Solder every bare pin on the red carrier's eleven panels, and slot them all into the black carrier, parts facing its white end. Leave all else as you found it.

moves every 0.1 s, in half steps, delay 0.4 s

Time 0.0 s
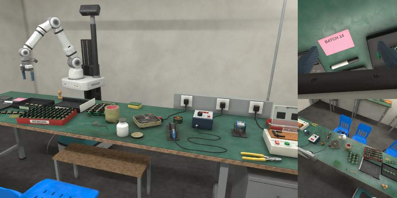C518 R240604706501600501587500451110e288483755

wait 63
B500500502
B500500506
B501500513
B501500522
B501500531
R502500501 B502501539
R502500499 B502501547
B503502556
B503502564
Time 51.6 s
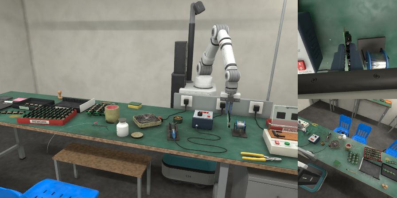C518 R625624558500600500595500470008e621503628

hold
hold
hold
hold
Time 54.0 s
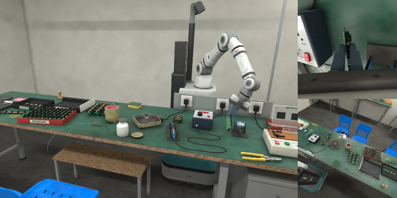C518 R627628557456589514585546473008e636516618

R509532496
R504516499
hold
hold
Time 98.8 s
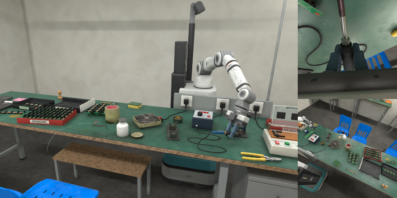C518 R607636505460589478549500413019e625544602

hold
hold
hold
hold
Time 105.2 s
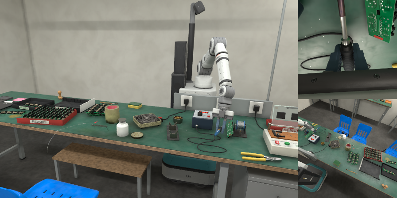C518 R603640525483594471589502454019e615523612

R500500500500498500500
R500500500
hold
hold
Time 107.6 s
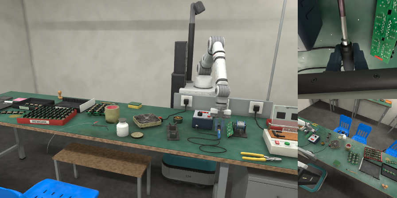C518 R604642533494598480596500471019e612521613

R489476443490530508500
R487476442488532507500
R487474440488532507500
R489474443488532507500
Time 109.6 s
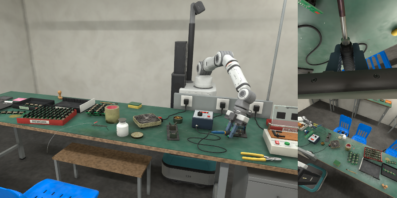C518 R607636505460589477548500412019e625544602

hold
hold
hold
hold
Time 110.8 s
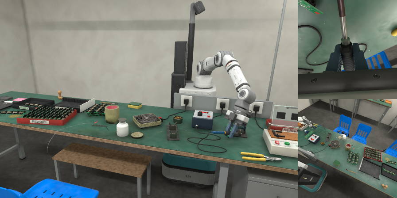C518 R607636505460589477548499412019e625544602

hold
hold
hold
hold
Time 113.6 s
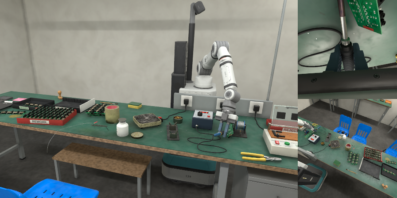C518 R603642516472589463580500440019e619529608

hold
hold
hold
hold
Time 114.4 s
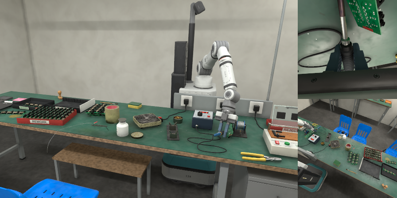C518 R603642516472589463580500440019e618529608

hold
hold
hold
hold
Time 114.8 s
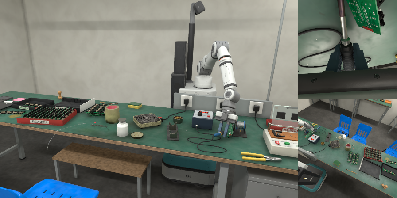C518 R603642516472589463580500440019e618529608

hold
hold
hold
hold
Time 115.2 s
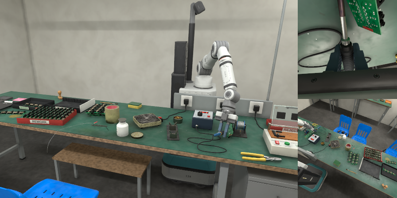C518 R603642516472589463580500440019e618529608

R498498501
R493488509502496499500
R490478520507490498500
R495484534512482493500
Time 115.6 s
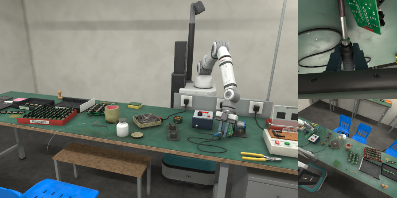C518 R603642516472589463580500440019e618529608

R503500542519476491500
R509510544521472491500
R511510544522470489500
R509508542520472489500
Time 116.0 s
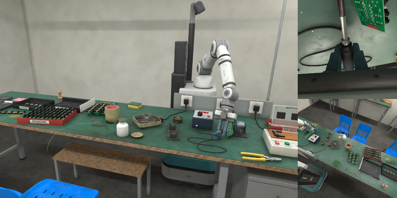C518 R602640518474590464582500442019e617526610

R506508537517476490500
R504504524510486494500
hold
hold
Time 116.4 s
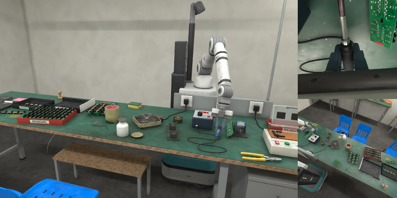C518 R603641528487595473592501460019e614522612

hold
hold
hold
hold
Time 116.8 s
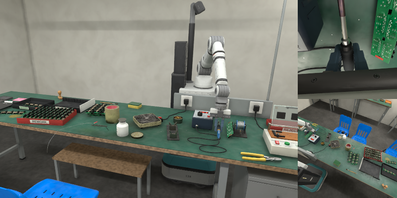C518 R604642533494598480596500470019e612521613

hold
hold
hold
hold
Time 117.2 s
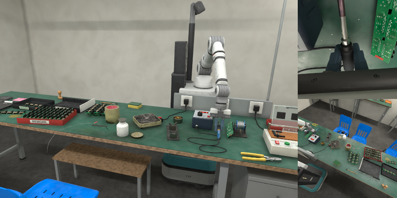C518 R604642533494598480595500470019e612521613

hold
hold
hold
hold
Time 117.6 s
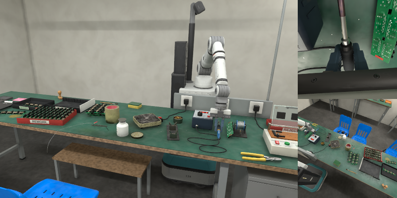C518 R604642533494598480595500470019e612521613

hold
hold
hold
hold
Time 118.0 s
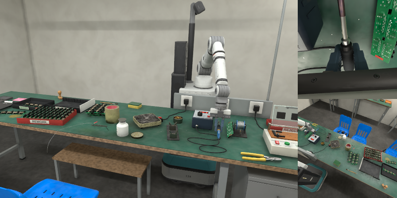C518 R604642533494598480595500470019e612521613

hold
hold
hold
hold
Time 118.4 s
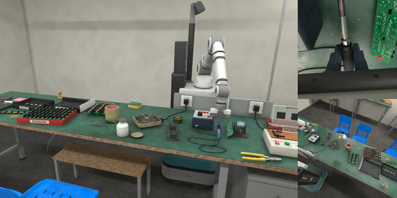C518 R604642533494598480595500470019e612521613

hold
hold
hold
hold
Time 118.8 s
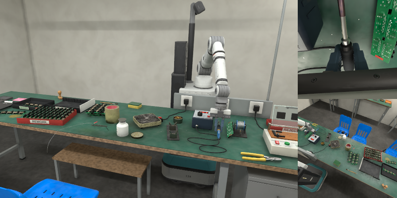C518 R604642533494598480595500470019e612521613

hold
hold
hold
hold
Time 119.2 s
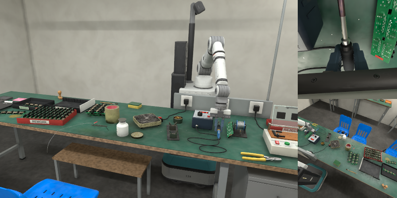C518 R604642533494598480595500470019e612521613

hold
hold
hold
hold
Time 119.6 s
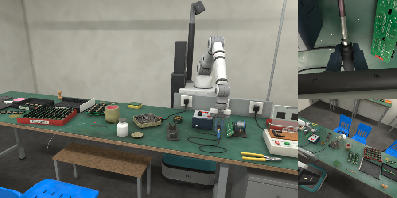C518 R604642533494598480595500470019e612521613

hold
hold
hold
hold
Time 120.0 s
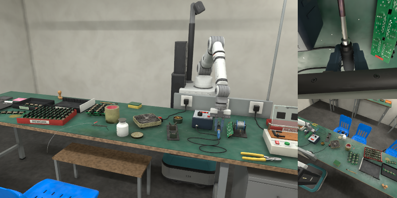C518 R604642533494598480595500470019e612521613

hold
hold
hold
hold
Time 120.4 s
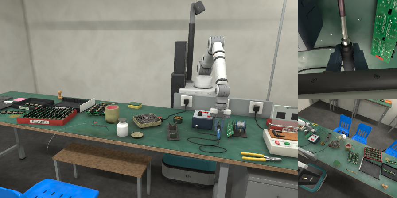C518 R604642533494598480595500470019e612521613

hold
hold
hold
hold
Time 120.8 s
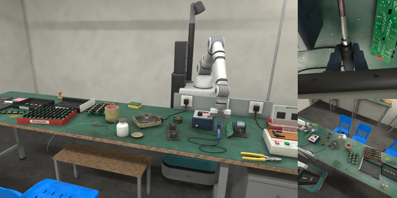C518 R604642533494598480595500470019e612521613

hold
hold
hold
hold
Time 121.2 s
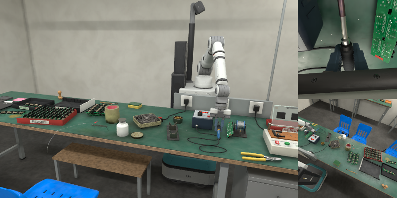C518 R604642533494598480595500470019e612521613

hold
hold
hold
hold
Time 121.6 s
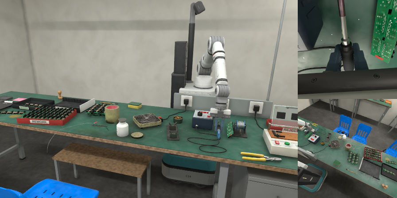C518 R604642533494598480595500470019e612521613

hold
hold
hold
hold
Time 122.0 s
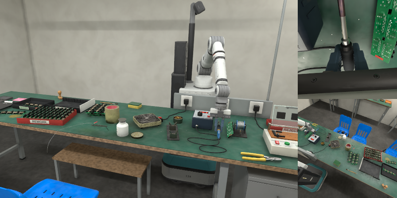C518 R604642533494598480595500470019e612521613

hold
hold
hold
R496490478495512503500
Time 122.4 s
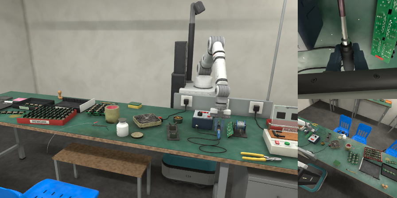C518 R604642533494598480595500470019e612521613

R492482454490524506500
R491478443490528508500
R489476443488530507500
R487474440488532507500
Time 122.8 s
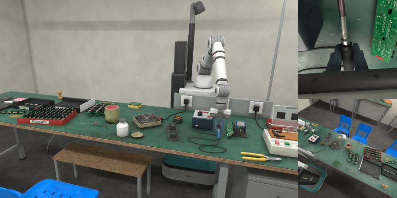C518 R604642533494598480595500470019e612521613

R489476441488532507500
R494480446487532509500
R498482454487532509500
R506488462490532508500
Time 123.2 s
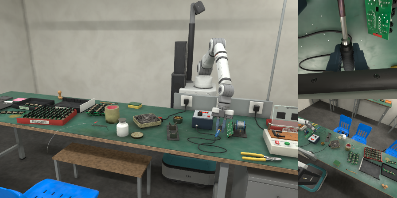C518 R602638522485596475588501452019e614525611

R514494471492532506500
R522498479494534507500
R525502486494532507500
R524510490494524507500
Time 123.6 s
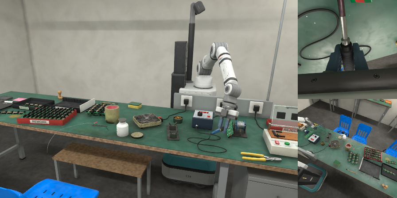C518 R601633511473592472574501432019e617531607

R517514492496516505500
R509510496499508502500
R502504499
hold
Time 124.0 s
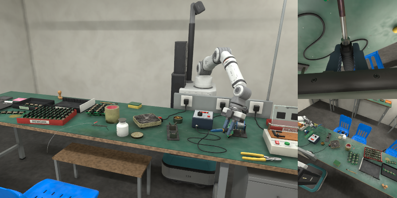C518 R605633506463589475555500416019e622539604

hold
hold
hold
hold
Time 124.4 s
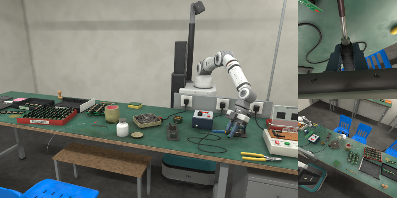C518 R607635505459588477548500412019e625544602

hold
hold
hold
hold
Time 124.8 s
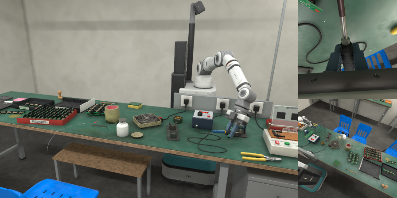C518 R607635505459588477549500413019e625544602

hold
hold
R500504500
R500510500
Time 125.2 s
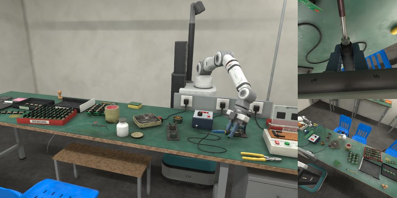C518 R607635505459588477549500413019e625544602

hold
hold
hold
hold
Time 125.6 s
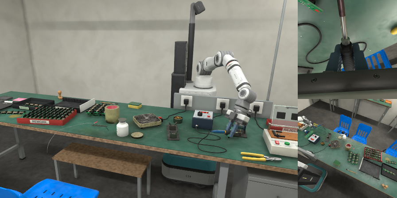C518 R607635505459588477549500413019e625544602

hold
hold
hold
hold
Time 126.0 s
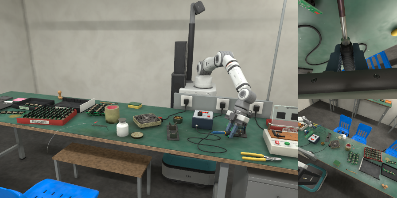C518 R607636505459589477549500413019e625545602

hold
hold
hold
hold
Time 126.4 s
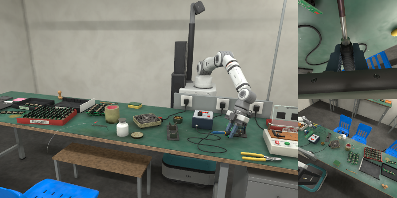C518 R607636505459589478549500413019e625545602

hold
hold
hold
hold
